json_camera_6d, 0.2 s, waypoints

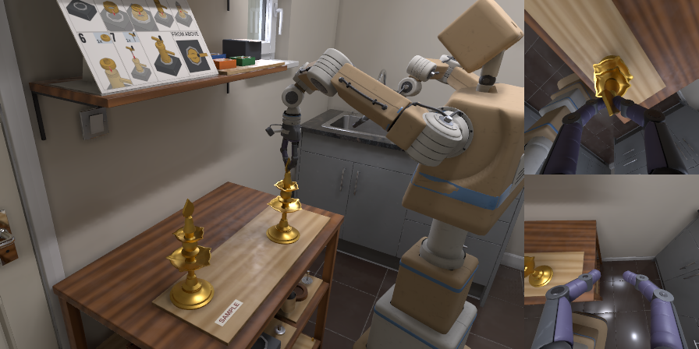R 387 -205 1434, -61 46 64, 57 -31 76, 33, tips 0 -25 146, 0 24 146. L 90 -33 1220, -3 92 40, -39 -38 84, 2, tips 0 9 145, 0 -9 146. Base. Camera 1550, 4 -91 -40
{"right": {"position": [0.387, -0.205, 1.434], "rotation": [-0.551, -0.831, 0.074, 0.569, -0.309, 0.763], "gripper": 0.033, "thumb": [0.000, -0.025, 0.146], "index": [0.000, 0.024, 0.146]}, "left": {"position": [0.090, -0.033, 1.220], "rotation": [-0.919, 0.128, -0.373, -0.393, -0.380, 0.838], "gripper": 0.002, "thumb": [0.000, 0.009, 0.145], "index": [0.000, -0.009, 0.146]}, "base": [0.000, 0.000, 0.000]}

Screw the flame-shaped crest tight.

{"right": {"position": [0.386, -0.205, 1.433], "rotation": [-0.551, -0.831, 0.074, 0.569, -0.309, 0.762], "gripper": 0.033, "thumb": [0.000, -0.025, 0.145], "index": [0.000, 0.025, 0.146]}, "left": {"position": [0.090, -0.030, 1.220], "rotation": [-0.972, 0.060, -0.227, -0.232, -0.398, 0.888], "gripper": 0.000, "thumb": [0.000, -0.022, 0.125], "index": [0.000, 0.035, 0.112]}, "base": [0.000, 0.000, 0.000]}
